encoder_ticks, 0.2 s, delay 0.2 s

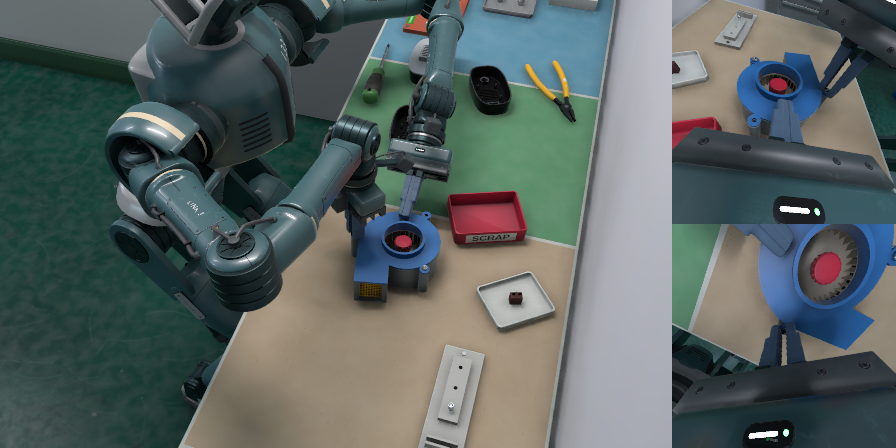R joints 105 34 -95 126 -78 86 -147, 326 -86 70, 0 0 -100, 84 -54 0, 8. L joints 80 50 -93 123 -81 23 -23, 388 -14 70, 12 -89 -45, -99 -13 -1, 0. Torso joints 256. Base. Camera 685 -856 1062, -30 58 -76, 90 44 -2
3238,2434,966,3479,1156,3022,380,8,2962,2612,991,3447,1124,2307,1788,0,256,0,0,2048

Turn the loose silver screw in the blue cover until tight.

3270,2429,933,3475,1171,2995,922,5,2962,2610,987,3444,1122,2312,1791,0,256,0,0,2048
